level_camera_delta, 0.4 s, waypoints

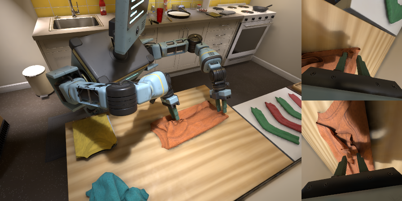R 155 605 528, 39 82 -42, -32 55 78, 30. L 437 615 598, 24 83 -49, 36 -55 -75, 30. Base. Camera 648, 3 68 73, 100 -4 0

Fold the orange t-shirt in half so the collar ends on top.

R492482505506490504500 L492482515507509503500 B500500500
